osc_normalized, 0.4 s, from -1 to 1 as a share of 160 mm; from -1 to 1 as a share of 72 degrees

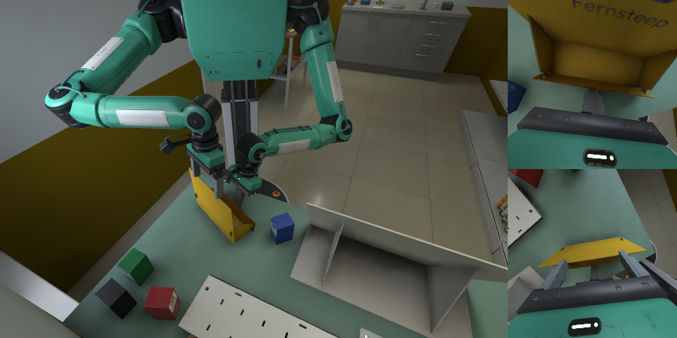R 541 -108 182, 6 -9 -99, -81 -59 0, 100. L 499 -30 37, 18 -26 -95, -81 -58 0, 0. Base. Camera 1039 -8 672, -74 5 -67, 7 100 -1

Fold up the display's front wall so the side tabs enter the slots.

[0.000, 0.002, 0.002, 0.000, 0.000, 0.000, -0.83, 0.052, -0.075, 0.005, -0.021, -0.013, 0.000, 1.00, 0.000, 0.000, 0.000]
